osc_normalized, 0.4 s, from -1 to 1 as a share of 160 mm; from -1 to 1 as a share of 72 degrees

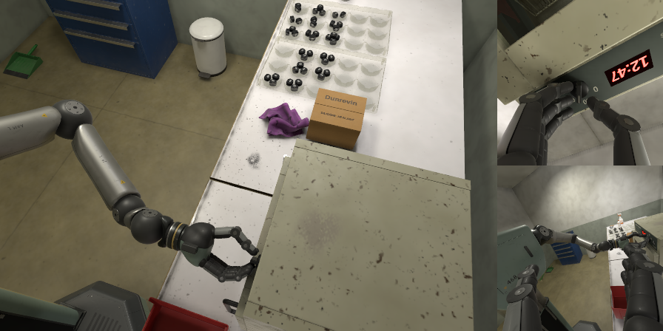R 450 -105 603, -29 95 -7, 93 26 -27, 126, tips 0 -75 145, 23 74 147, 0 74 147, -23 74 147. L 674 349 395, 100 0 -1, 1 84 55, 20, tips 0 19 145, 23 -20 147, 0 -19 147, -23 -17 147. Camera 745 177 1084, -18 49 -86, 95 31 -2

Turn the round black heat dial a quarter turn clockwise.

[0.000, 0.000, 0.000, 0.000, 0.000, 0.000, -1.00, 0.000, 0.000, 0.000, 0.000, 0.000, 0.000, 0.000, 0.000, 0.000, 0.000, 0.000, 0.000, -0.048, -0.001, 0.000, 0.000, 0.000, 0.000, 0.67, 0.000, 0.000, 0.000, 0.000, 0.000, 0.000, 0.000, 0.000, 0.000, 0.000, -0.009, 0.001]
